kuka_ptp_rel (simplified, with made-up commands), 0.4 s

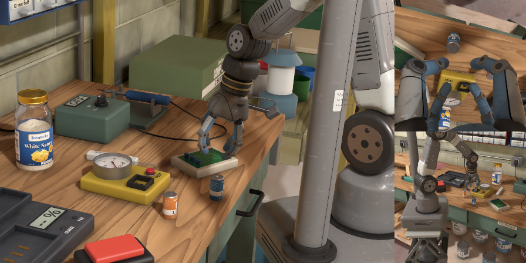R joints -31 10 124 13 37 -93, 290 201 122, 6 20 -98, -42 89 15, 46, tips 0 -31 123, 29 0 122, 0 29 122, -29 0 122. Torso joints 321. Camera -881 589 640, 89 -26 -37, -26 -96 6

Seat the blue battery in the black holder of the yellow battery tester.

PTP_REL {A1 2.28, A2 3.21, A3 1.66, A4 2.12, A5 -4.53, A6 -5.18}
GRIP(49.9)
